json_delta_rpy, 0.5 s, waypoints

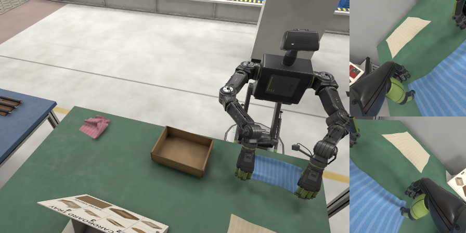R 693 -147 38, -7 -1 -100, 100 5 -7, 36, tips 15 21 125, 21 72 125, 4 72 125, -12 72 122, -27 75 109. L 707 94 35, -4 1 -100, -98 20 4, 36, tips 16 -21 124, 21 -73 125, 4 -72 125, -13 -72 121, -28 -75 109. Base. Camera 1296 -306 1014, -65 -21 -73, -29 96 -2

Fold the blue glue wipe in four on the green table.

{"right": {"position": {"x": 2.4, "y": 1.0, "z": 12.8}, "rotation": {"roll": 0.3, "pitch": -2.1, "yaw": -0.1}, "grip": 0.37, "thumb": {"thumb_x": 0.0, "thumb_y": -0.3, "thumb_z": -0.1}, "index": {"index_x": 0.2, "index_y": 0.1, "index_z": 0.3}, "middle": {"middle_x": 0.5, "middle_y": 0.1, "middle_z": 0.1}, "ring": {"ring_x": 0.0, "ring_y": 0.2, "ring_z": 0.0}, "little": {"little_x": -0.3, "little_y": -0.7, "little_z": -0.2}}, "left": {"position": {"x": 1.7, "y": 2.2, "z": 12.2}, "rotation": {"roll": -0.6, "pitch": -2.5, "yaw": 0.0}, "grip": 0.37, "thumb": {"thumb_x": -0.1, "thumb_y": 0.5, "thumb_z": 0.1}, "index": {"index_x": -0.2, "index_y": -0.2, "index_z": -0.1}, "middle": {"middle_x": -0.1, "middle_y": -0.8, "middle_z": -0.3}, "ring": {"ring_x": 0.0, "ring_y": -0.1, "ring_z": 0.0}, "little": {"little_x": -0.4, "little_y": 1.4, "little_z": 0.3}}, "base": {"forward": 0.0, "left": 0.1, "turn_left": 0.0}}
